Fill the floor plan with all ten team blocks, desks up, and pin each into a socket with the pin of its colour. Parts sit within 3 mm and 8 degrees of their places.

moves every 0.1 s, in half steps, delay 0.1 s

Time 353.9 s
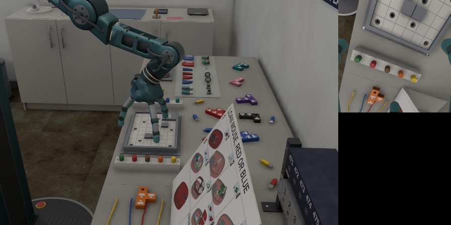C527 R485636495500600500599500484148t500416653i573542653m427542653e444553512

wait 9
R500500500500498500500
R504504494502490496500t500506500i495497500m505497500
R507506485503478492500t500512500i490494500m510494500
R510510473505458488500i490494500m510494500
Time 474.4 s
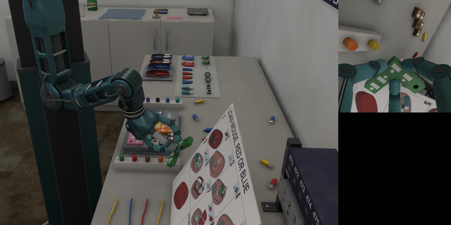C527 R506642479575567501565428475028t500478652i519511652m480512652e418612501

R534492605546542514500m510493495
R527494605545542522500m510493495
R518498605541542532500m510493495
R511502606535542538500m509493495
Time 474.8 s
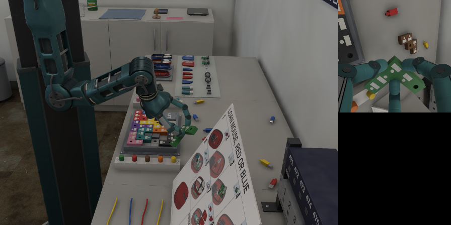C527 R511641502566575500557451434028t500478652i519511652m480512652e422612500

R503508609530542546500m509493495
R494512611525542555500m509493496
R485514612518544561500m509493496
R477518608512542560500m509493496
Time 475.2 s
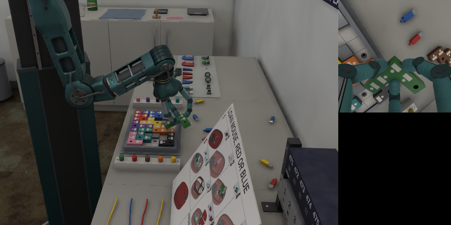C527 R510643526534594501543485411028t500478652i519511652m480512652e434611502

R475520590507536552500m510492495
R478522567504528539500m510492495
R486526540503516523500m509492495
R493528516502506510500m509492495
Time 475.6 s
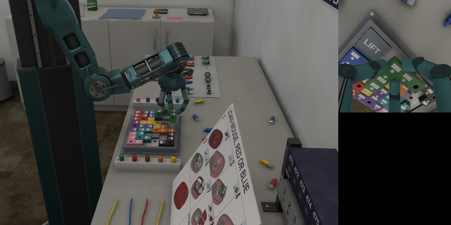C527 R503648543500600500523500403028t500478652i519511652m480512652e445608508

R498522504t500506498i494496497m508493497
R500514500t500505499i495497498m506494498
Rt500505498m506494497
R500502500m506494497
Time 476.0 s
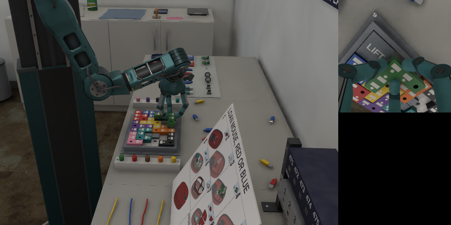C527 R503653544497600501521502402028t500478652i519511652m480512652e446607509

Rm506494497
Rm506494497
Rm506494497
R502502496i495497498m506494497
R504504495498498499500m506494497
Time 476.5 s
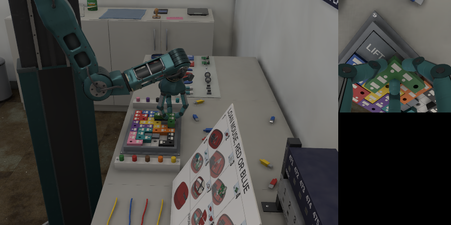C527 R503653544498600501521502402028t500478652i519511652m480512652e446607509

R503506497m506494497
R500508500m506494497
R498510499500502500500m506494497
R498510499500504500500m506494497
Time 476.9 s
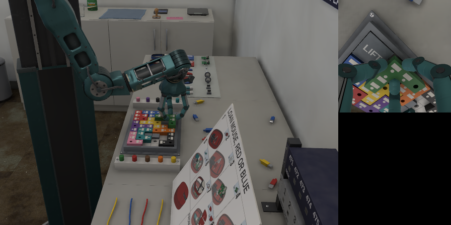C527 R503654544498600500522501402028t500478652i519511652m480512652e446607509

R498510499500502500500m506494497
R500510500i496497498m506494497
Ri498498499m506494497
R500500500t500507498i497498499m507493497
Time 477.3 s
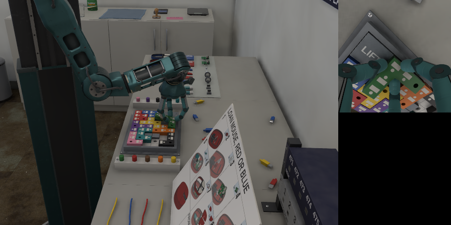C527 R503656544498600500521501402026t500478652i517510651m480511651e445608509

Rt500508497i497497498m507492496
Rm507492497
Rm507492497
Ri497498499m507492496
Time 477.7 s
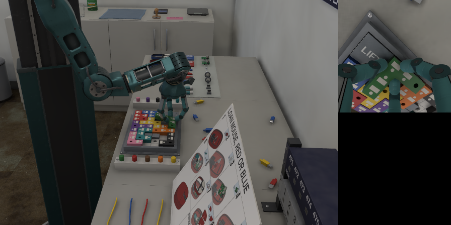C527 R503656544498600500521501402026t500478652i516509651m480511651e445608509

Ri498498499m507492496
Ri498498499m507491496
R498494499t500508496i498497499m507491496
R498486499t500509496i497497499m507491496
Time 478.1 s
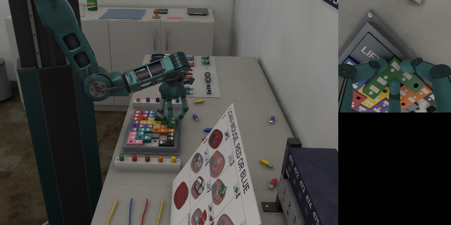C527 R503656544498600500521501402026t500478652i516509651m481511651e445608509

R500480500i497497499m507491496
R500476500i498497499m507491496
R500482500i498498499m507490496
Ri498498499m507490496
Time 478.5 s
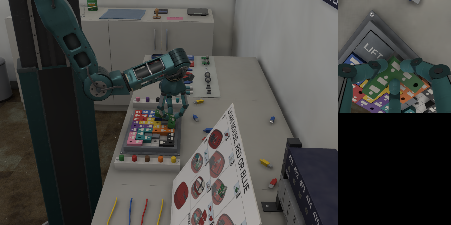C527 R503652544498600500521501402025t500478652i516509651m480511652e446607509

Ri498498499m507490496
Ri498498499m507490495
Ri499498499m507490495
R496504500498500479500i499498499m507490495
R489508500498500451500i499498499m507490495
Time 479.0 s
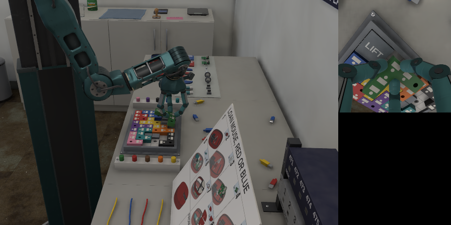C527 R503651544498600500521501402025t500478652i516509651m480511652e446607509

R487504499496498454500i499498499m507490495
R492498499499498478500t499509496i499498499m507490495
R500500500i499498500m507490496
Ri499498500m507490496
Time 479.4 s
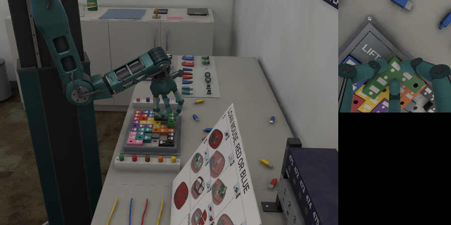C527 R502652544525597499521494402026t500478652i516509651m480511651e432611506

Rt499508497i499498500m508490496
Rt499509497i500498500m508490496
Rt499509496i500498499m508490495
R496498500t499509496i500498499m508490495
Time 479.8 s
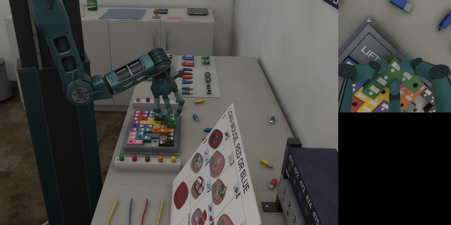C527 R503652544524597499521494402025t500479652i516509651m480511652e431611506

Rt499508496i500498499m508490495
Rt499507497i500498500m508490495
Rt499508497i500498500m508490495
Rt499508497i500498500m508490495
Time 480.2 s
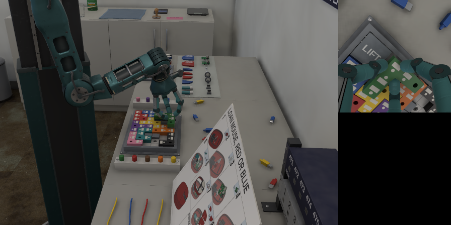C527 R502652544525597499521494402025t500479651i516509651m480512652e431611506

Rt499509496i500498500m508490495
R500504500497498501500t499509496i500498500m508490495
R502508501495496502500t499508496i500498500m508490495
R502508501t499508497i500498500m508490495
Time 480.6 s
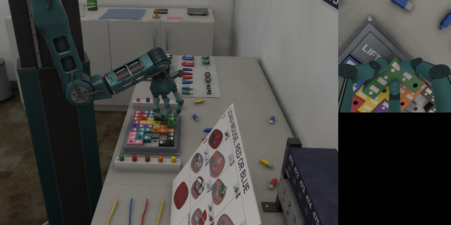C527 R502652544524597499521493403025t500479652i516509651m480512652e432611506

R502508501t499508497i500498500m508490495
R500508500t499508497i500498500m508490495
R498506499500502500500t499509496i500498499m508490495
R498508499t499509496i500498499m508490495
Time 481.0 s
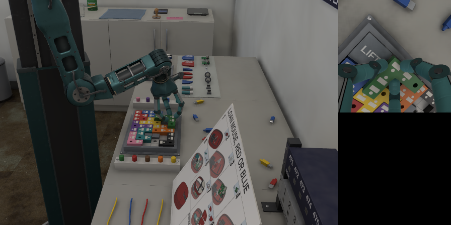C527 R502654544524597498523492403025t500479652i516509651m480512652e432611506

R500508500t499508496i500499499m508490495
Rt499507497i500499500m508490495
Rt499507497i500498500m508490495
Rt499508497i500498501m508490496
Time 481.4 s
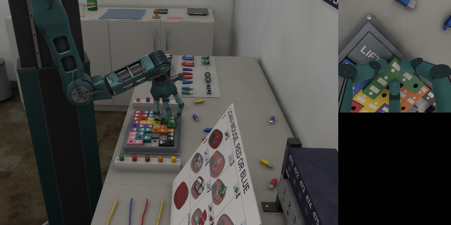C527 R502655544524597497522492403025t500479651i516509650m480511651e432611506

Ri500498500m508490495
R500500500t499508497i500499500m508490496
R500496500i500499500m508490496
R500490500t499508497i501499500m507491496
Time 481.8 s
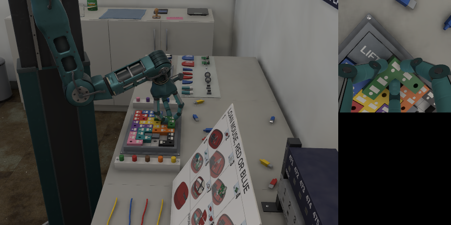C527 R502655544524597497522492403025t500479652i516509651m480511651e432611506

R500484500i501499500m507491496
R500486500i501499500m507491496
R500492500t499507497i501499500m507491496
Rt499507497i501499500m507491496
